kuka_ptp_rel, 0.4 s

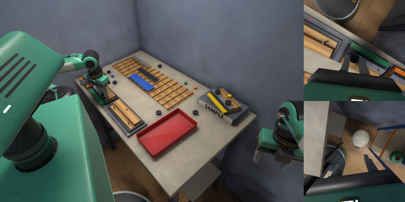R joints 108 34 -104 96 -76 85 15, 604 -151 120, 0 -1 -100, 70 -71 1, 61. L joints 88 128 -88 142 92 -90 -131, 208 510 54, 0 0 -100, -58 82 0, 26. Torso joints 550. Base. Camera 216 -269 652, 23 69 -68, 92 -39 -9

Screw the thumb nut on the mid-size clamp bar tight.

L: PTP_REL {A1 -0.26, A2 -0.24, A3 0.12, A4 -0.05, A5 0.14, A6 -0.11, A7 -2.00}
L: GRIP(17.4)
